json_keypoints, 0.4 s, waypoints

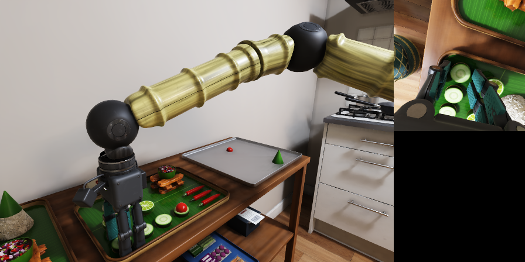R 805 120 877, 1 -1 -100, 96 -28 1, 46. Camera 490 369 1195, 49 -83 -26, -86 -50 0
{"arm": {"points": [804.3, 120.7, 996.6, 773.5, 129.1, 876.3, 837.1, 110.6, 876.9]}}

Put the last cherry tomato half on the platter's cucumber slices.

{"arm": {"points": [805.0, 85.8, 1049.5, 771.4, 95.0, 929.1, 840.7, 74.9, 929.9]}}
